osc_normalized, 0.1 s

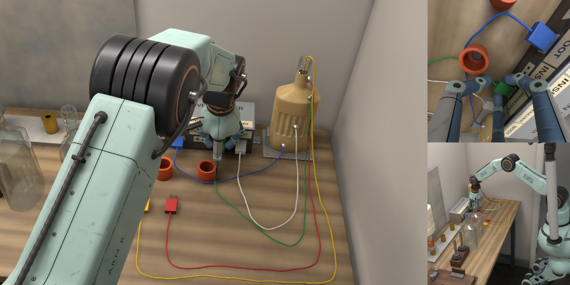R 641 14 47, 16 3 -99, 96 24 16, 31, tips 0 -23 146, 22 8 145, -22 10 146. Base. Camera -41 -185 776, 67 21 -71, 33 -94 3

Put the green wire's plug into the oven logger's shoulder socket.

[0.000, 0.000, 0.000, 0.000, 0.000, 0.000, 0.37, 0.000, 0.022, -0.002, -0.012, 0.008, 0.000, 0.006, -0.003, 0.002, 0.000, 0.000, 0.000]
